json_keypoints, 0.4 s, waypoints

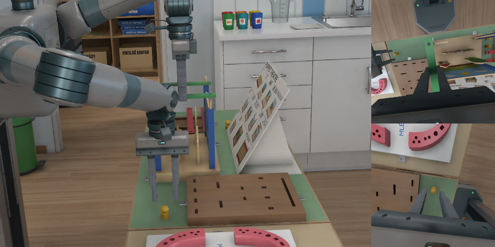R 446 -347 41, 0 1 -100, -100 0 0, 41. L 502 -99 235, 0 0 -100, 0 100 0, 23. Base. Camera 501 -1658 660, 0 95 -31, 100 -2 -4
{"right": {"points": [446.8, -347.6, 161.3, 477.0, -346.9, 41.2, 416.0, -346.7, 41.4]}, "left": {"points": [501.9, -99.4, 355.0, 502.1, -77.8, 235.0, 501.9, -120.6, 235.0]}, "base": [0.0, 0.0, 0.000]}

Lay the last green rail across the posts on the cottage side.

{"right": {"points": [446.8, -347.3, 161.3, 477.0, -346.7, 41.3, 415.9, -346.5, 41.4]}, "left": {"points": [501.2, -97.7, 350.0, 501.3, -87.5, 230.0, 501.2, -107.5, 230.0]}, "base": [-0.1, -0.1, 0.000]}
